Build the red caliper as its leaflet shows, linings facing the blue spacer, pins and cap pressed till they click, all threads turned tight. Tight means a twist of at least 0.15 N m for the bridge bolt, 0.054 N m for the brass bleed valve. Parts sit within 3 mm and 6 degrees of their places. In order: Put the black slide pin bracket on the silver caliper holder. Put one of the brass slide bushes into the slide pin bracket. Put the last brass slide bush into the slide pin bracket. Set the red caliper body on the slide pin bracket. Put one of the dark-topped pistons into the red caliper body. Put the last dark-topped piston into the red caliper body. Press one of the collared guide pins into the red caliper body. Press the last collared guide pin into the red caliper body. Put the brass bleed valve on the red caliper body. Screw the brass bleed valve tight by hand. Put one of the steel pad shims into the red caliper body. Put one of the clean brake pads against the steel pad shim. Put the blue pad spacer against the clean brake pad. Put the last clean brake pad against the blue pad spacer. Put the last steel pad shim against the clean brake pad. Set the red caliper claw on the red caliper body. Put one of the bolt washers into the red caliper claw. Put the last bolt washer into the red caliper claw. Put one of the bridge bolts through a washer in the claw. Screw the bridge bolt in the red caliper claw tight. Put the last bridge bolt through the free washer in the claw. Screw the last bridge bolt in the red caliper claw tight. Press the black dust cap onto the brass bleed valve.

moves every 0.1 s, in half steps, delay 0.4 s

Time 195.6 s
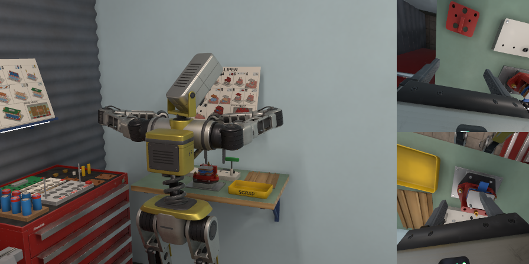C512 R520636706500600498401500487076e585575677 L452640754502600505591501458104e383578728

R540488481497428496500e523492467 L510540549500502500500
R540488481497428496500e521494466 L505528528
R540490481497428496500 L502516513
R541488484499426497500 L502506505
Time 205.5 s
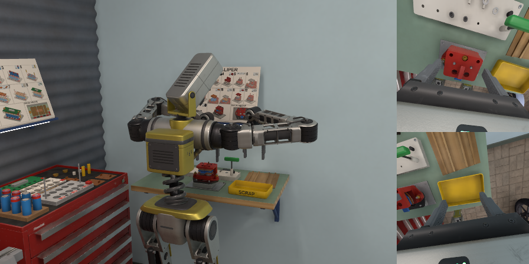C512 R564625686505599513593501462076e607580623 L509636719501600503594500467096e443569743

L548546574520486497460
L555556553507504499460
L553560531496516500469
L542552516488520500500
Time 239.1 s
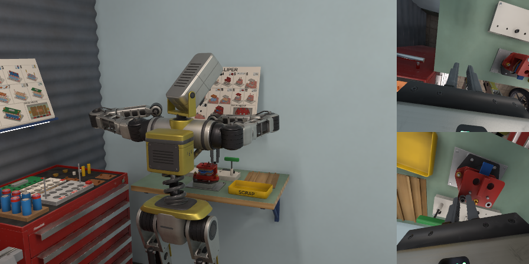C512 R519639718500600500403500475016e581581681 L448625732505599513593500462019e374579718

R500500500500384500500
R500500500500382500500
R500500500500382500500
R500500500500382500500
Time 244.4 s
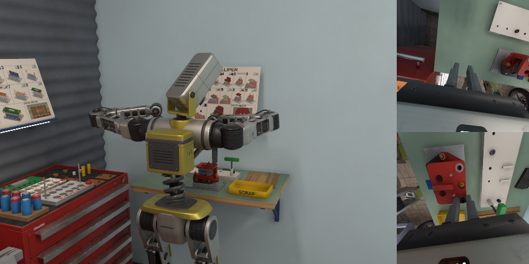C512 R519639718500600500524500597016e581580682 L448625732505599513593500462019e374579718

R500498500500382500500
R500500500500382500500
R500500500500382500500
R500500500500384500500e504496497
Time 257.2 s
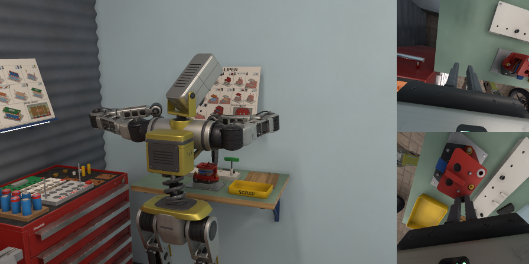C512 R519639718500600500465500594011e581581681 L448625732505599513593500462019e374580718

R499500502500502500505
hold
hold
hold
hold
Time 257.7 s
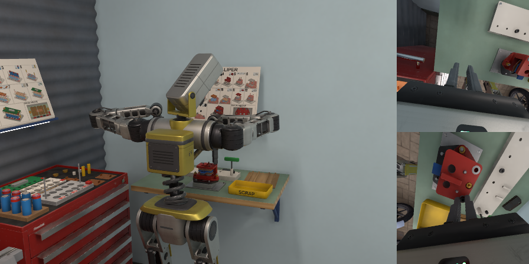C512 R519639718500600500477500597012e581581681 L448625732505599513593500462019e374580718

R500498500500498500500 L502500501500498500503
R502490496500494500500 L511500504500490500500
R506480494502490501500 L524504506500478500500
R516478488501474503500 L539514512497462501500
R525482484499458502500 L551522514497450501500
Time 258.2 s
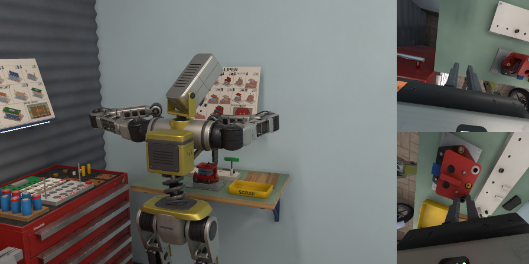C512 R519639718500600500478500597017e581581682 L448625733505599513593500463019e374580719

R529486480498442504500 L560528515496440500500
R531486476498432504500 L562532516494434499500e572492553
R532488474497428501500 L561534513494432499500e573494546
R532490474498426499500 L561534513495430497500e566498538
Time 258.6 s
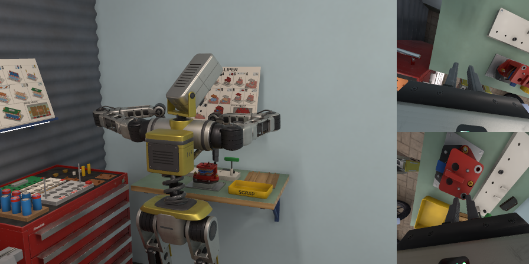C512 R521635716499600500464499593017e584580678 L454627734502599512598500482022e383577727

R530492478497424501500 L561534513493430496500
R529492480499424502500 L560532512494430494500
R528494479500426500500 L560532512496432495500
R527494480500426500500 L561530513496432495500
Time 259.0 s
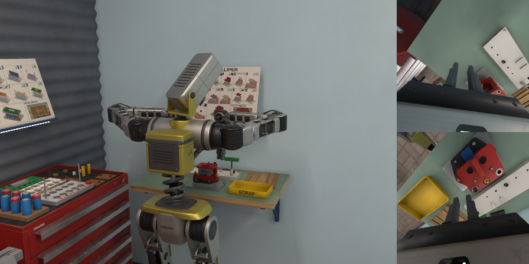C512 R528633711498600498424500565017e590580672 L467634737497600508595500530022e399576737

R526494482498426499500 L563530514498432495500
R526494482498426499500 L564532517498430495500
R524494481498424499500 L564534517500430496500
R524494481498424499500 L565532519500432496500e561510508
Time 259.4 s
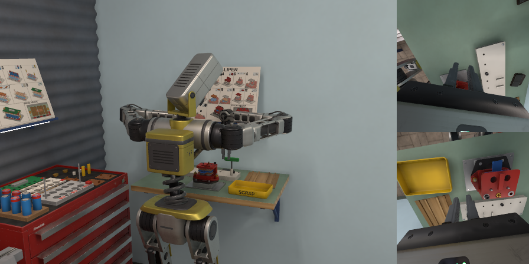C512 R534631707499600497401500516017e594580667 L480641740497600502569500573022e412579743

R523494483500426500500e512498477 L560532519501438498500
R526494482500426500500e515496472 L556528519501446498500
R525494484500426500500e512496474 L541526513500462500500
R523496483498424499500 L525522509500476500500
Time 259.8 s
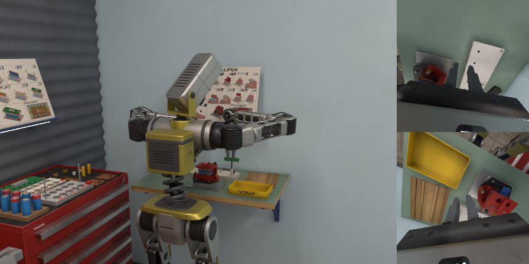C512 R539630703502600496408500461017e597581662 L494648743500600500524500597022e424583745

R525494484498424499500 L512510507
R525494484498426499500 L504502502501496498500
R525494484499426497500
R524494481499426497500 L500500500500500500500
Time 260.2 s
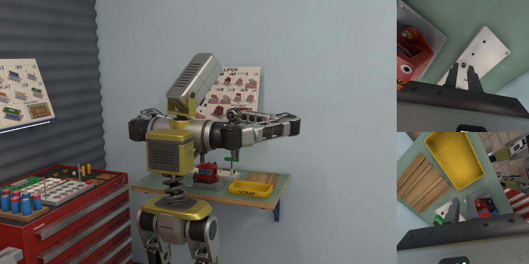C512 R544629699504600497441500419017e600581657 L504654747500600500489500599022e434585746

R526492482501426498500
R527492483501424498500e513498459
R528494481500424496500e510494460
R527494480500426496500
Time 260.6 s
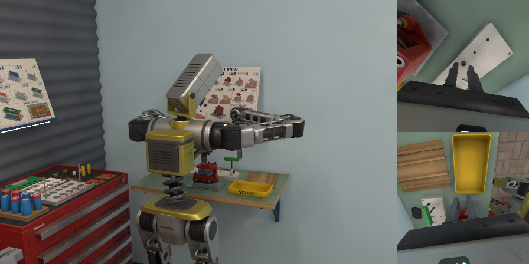C512 R549627696506600499486500401017e602582652 L505654747501600500486500599022e434586745

R528494481502426496500
R529492480504426497500
R529494480505432496500
R526496482505440496500
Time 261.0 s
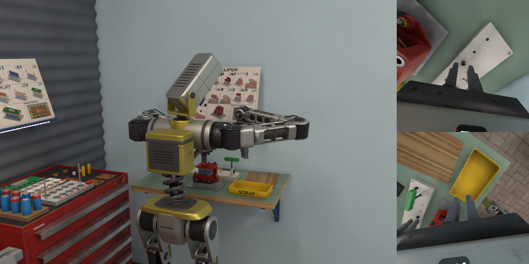C512 R555626692507600503540500408017e605581644 L505654747500600500486500599022e434585745

R521500486504454497500
R515502490501470498500
R507504495501484498500
R503502499
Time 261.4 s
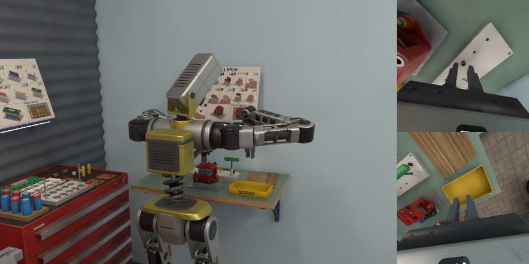C512 R561624687506599510584500445017e607583629 L505654747500600500486500599022e434585745

hold
hold
L499510502
L499518502
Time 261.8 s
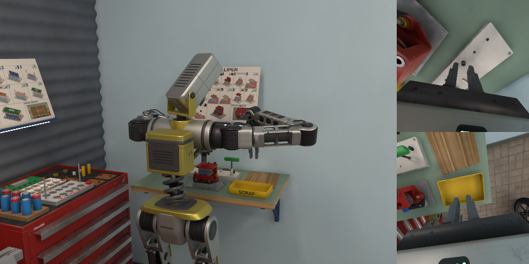C512 R564625686505599513593500463017e607584624 L505654747500600500486500599022e434585745

L499522502
L502520501
L502520501
L500516500
L500510500
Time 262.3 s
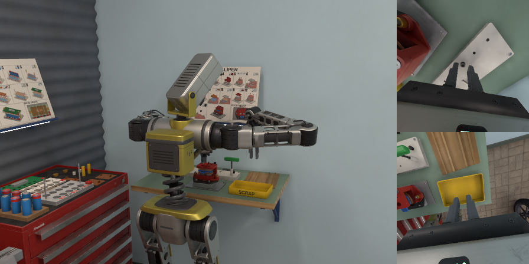C512 R564625686505599513593500463017e607584624 L505657747500600500486500599022e434587745

L500504500
L500502500
L500500500500500500478
hold
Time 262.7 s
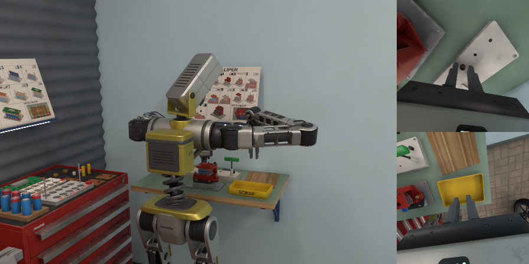C512 R564625686505599513593500463017e607584624 L505660748500600500486500599022e435589745

L500500500
hold
hold
hold
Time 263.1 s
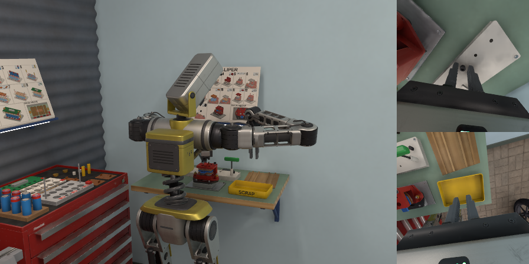C512 R564625686505599513593500463017e607584624 L505661748500600500486500599011e435589745

L500486500
L500472500
L498462495501496498500
L496460486501488498500
L491452470500470496500
L483444452501452494500
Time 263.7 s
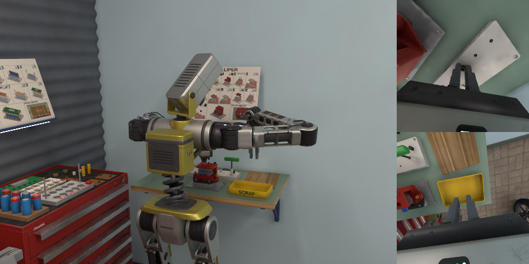C512 R564625686505599513593500463017e607584624 L505659748500600500486500599011e435587745

L477428442502438496500
L478420440500430500500
L490428440495432504500
L503444440494442506500
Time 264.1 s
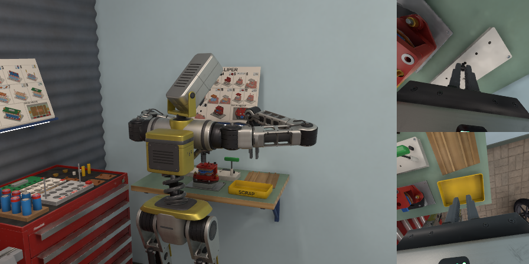C512 R564625686505599513593500463017e607584624 L504650743503600501471500596011e430583745

L514474453494460506500
L516500470496478503500
L510508485
hold
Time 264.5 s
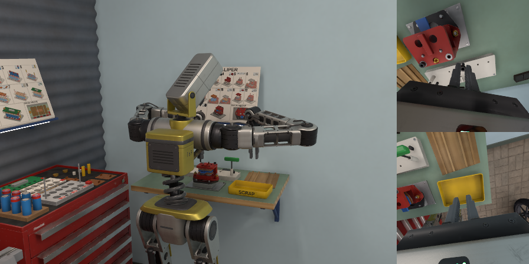C512 R564625686505599513593500463017e607584624 L501634730502600502430500571011e430574745

hold
L500502500
hold
hold
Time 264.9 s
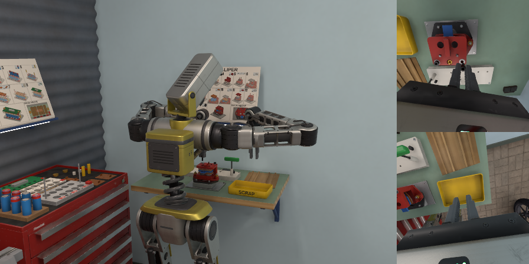C512 R564625686505599513593500463017e607584624 L503633725500600500420500560011e434574745

hold
L500502500
L500504500
L501508498
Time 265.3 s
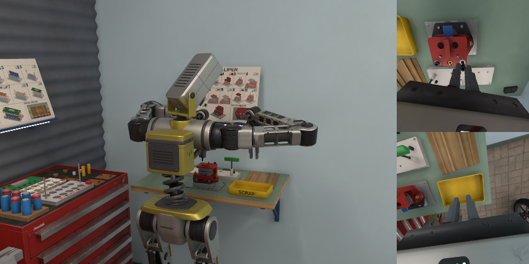C512 R564625686505599513593500463017e607584624 L503633725500600500420500561011e434574745

L501510498
L502508501
L501504503
L501504503
L499506502
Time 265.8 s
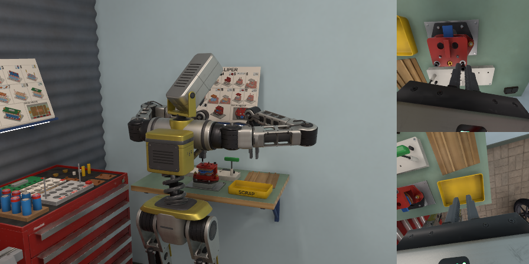C512 R564625686505599513593500463017e607584624 L503635724500600500420500561011e434575745

L500510500
L500510500
L500510500
L500510500
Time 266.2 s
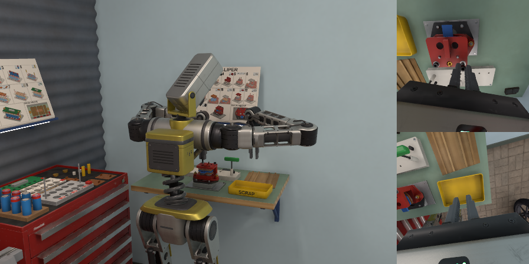C512 R564625686505599513593500463017e607584624 L503636725500600500420500561011e434576745

L500512500
L500510500
L500500500
hold
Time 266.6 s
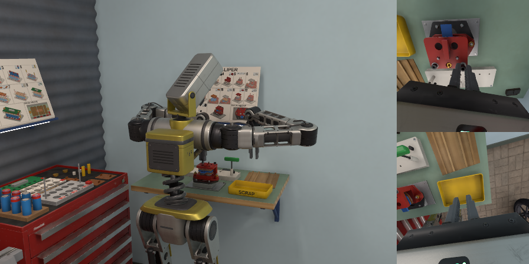C512 R564625686505599513593500463017e607584624 L503638725500600500420500561011e434577745

hold
hold
hold
hold
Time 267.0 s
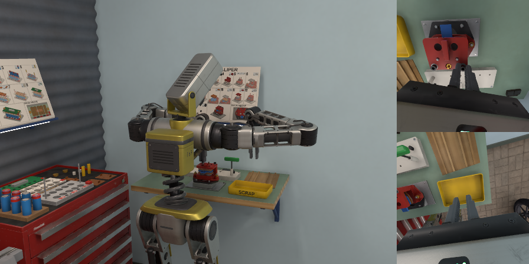C512 R564625686505599513593500463017e607584624 L503639725500600500420500561011e434577745

L500500500500546500500
L498502499502592501500
L498502499502612501500
L498502499500614500500
L499502497499614502500
L499502497499614502500
L499502497499614502500e500498500
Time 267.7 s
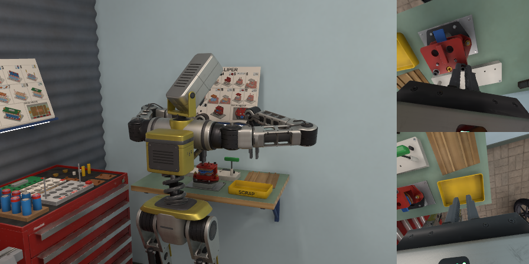C512 R564625686505599513593500463017e607584624 L503639725500600501453499588011e434578745

L499502497500616500500
L499502497500616500500
L499502497499614502500
L499502497499614502500
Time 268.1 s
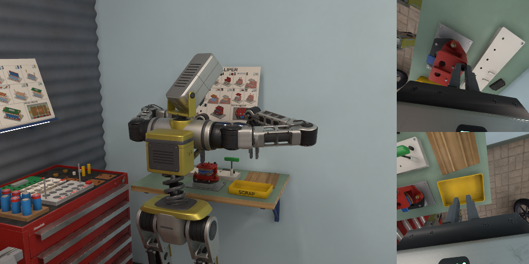C512 R564625686505599513593500463017e607584624 L503639725500600501524499597011e434580745

L499502497499614502500
L499502497497614501500
L499502497497614501500e500500500
L499502497499614502500
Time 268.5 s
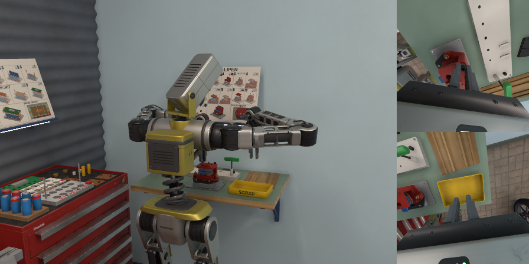C512 R564625686505599513593500463017e607584625 L503639725500600501593499538011e434580745

L499502497500614500500
L499502497500616500500
L499502497499616502500
L499502497499614502500
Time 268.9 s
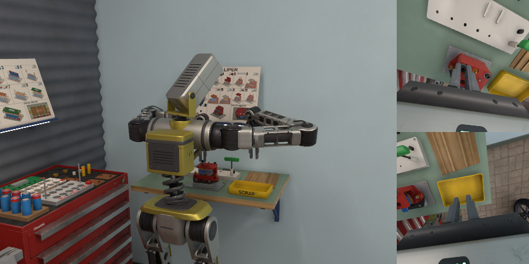C512 R564625686505599513593500463017e607583624 L503639725500600500590500457011e434581745

L498502499500606500500
L498502499500568500500
L499502497499526502500
hold
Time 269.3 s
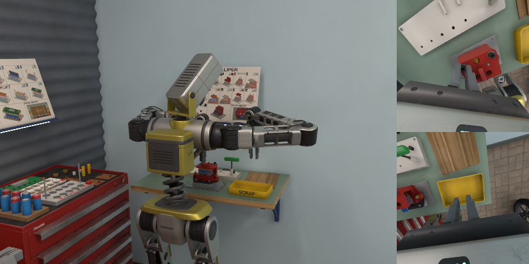C512 R564625686505599513593500463017e607584624 L503639725500600500528500404011e434582745

hold
L499502497500500500510
L499502497500500500505
hold
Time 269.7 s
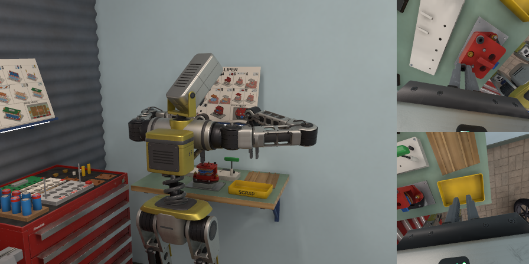C512 R564625686505599513593500463017e607584624 L503639725500600500487500401011e434583745

hold
L500500500500490500500
L500500500500452500500e500494500
L500498500500410500500
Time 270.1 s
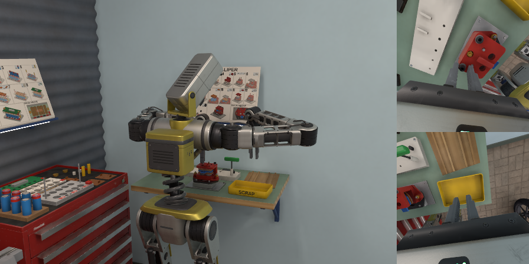C512 R564625686505599513593500463017e607584624 L503639724500600500487500401016e434583745

L499498502500386500500
L499498502500382500500e496492500
L500498500500382500500
L500498500500382500500
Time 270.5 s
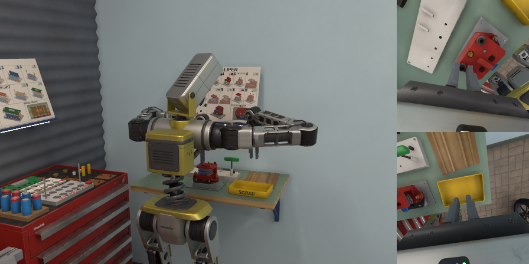C512 R564625686505599513593500463017e607583624 L503639724500600500510500401016e434582745

L501498498500384500500
L500500500500384500500
L500500500500382500500
L500500500501382498500e498488499
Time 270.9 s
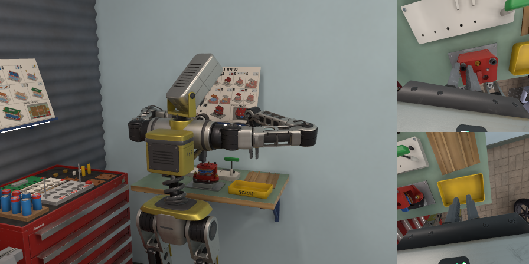C512 R564625686505599513593500463017e607584624 L503639724500600500582500443016e434581745

L500500500501382498500
L500500500500382500500
L500500500500382500500
L500500500500382500500
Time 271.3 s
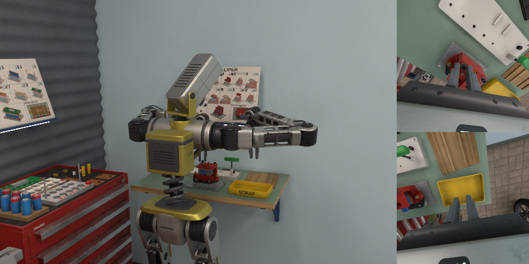C512 R564625686505599513593500463017e607584625 L503639724500600500597500525016e434580745

L500500500500384500500
L500500500500384500500
L500500500500382500500e503492499
L500500500500382500500
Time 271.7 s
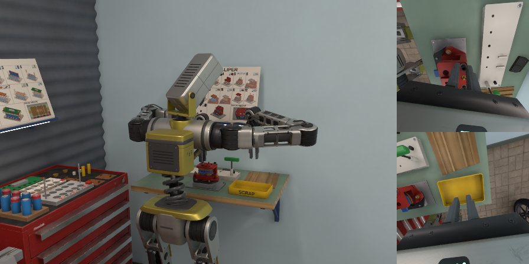C512 R564625686505599513593500463017e607584624 L503639724500600500554500584016e434579745

L500500500500382500500
L500502500500382500500
L502500501500384500500e501488498
L500500500500384500500
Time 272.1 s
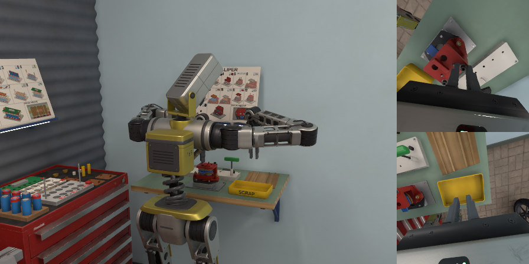C512 R564625686505599513593500463017e607583624 L503639724500600500461500592016e434578745

L500500500500382500500
L500502500500388500500
L500502500500422500500
L500500500500460500484
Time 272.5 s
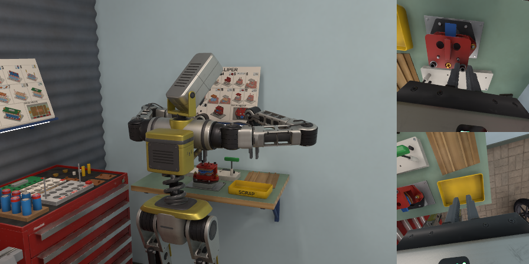C512 R564625686505599513593500463017e607584624 L503639724500600500409500541016e434577745

L500500500500486500500
hold
hold
L500500500500508500500
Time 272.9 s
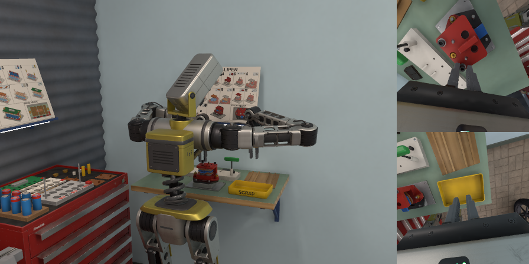C512 R564625686505599513593500463017e607584624 L503639724500600500406500465016e434576745

L500500500500548500500
L500500500500592500500
L500500500500614500500
L500500500500618500500e500500500
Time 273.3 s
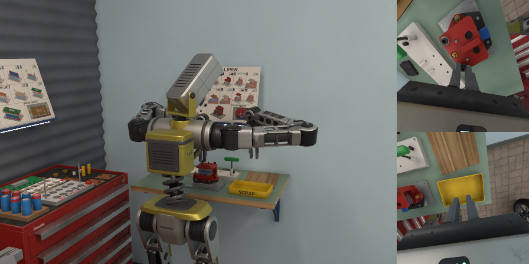C512 R564625686505599513593500463017e607584624 L503639724500600500408500461011e434576745

L500500500500620500500
L500500500500620500500
L500500500500620500500
L502500501500618500500
